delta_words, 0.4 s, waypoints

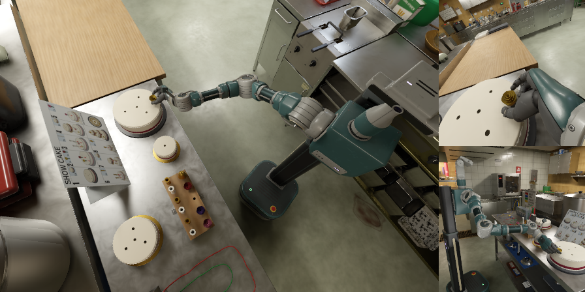R -275 893 659, -81 59 -5, -7 0 100, 28, tips 15 17 125, 15 76 125, 7 43 74, -10 41 64, -22 40 58. Base. Camera 1822, 7 91 40, 100 -8 0

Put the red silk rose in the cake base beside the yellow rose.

R right 7 up 33 near 4 tipaway 0 close 1t500499500i500499500m500500500r500499502l501499501 B500500500
